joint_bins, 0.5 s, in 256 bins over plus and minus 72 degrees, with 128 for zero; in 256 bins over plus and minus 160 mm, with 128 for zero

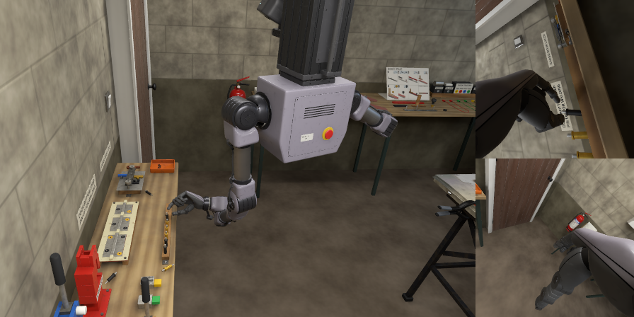R joints 2 62 133 47 -81 37, 454 -396 1216, 0 0 -100, 100 0 0, 96, tips 15 -12 123, 26 105 124, 5 106 125, -16 106 122, -40 102 103. L joints -5 -5 51 -113 -82 67, 337 367 916, -23 96 -13, -90 -26 -35, 11, tips 15 -28 124, 22 -65 125, 5 -43 70, -12 -42 60, -27 -39 55. Torso joints 792. Base. Camera -965 788 1892, 77 -43 -46, -46 -88 5

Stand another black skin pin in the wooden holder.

128 128 128 128 128 128 255 128 128 128 128 128 128 128 128 128 128 128 128 128 128 128 121 135 169 176 194 78 32 128 128 128 128 128 128 128 128 130 128 129 131 128 128 130 128 128 128 128
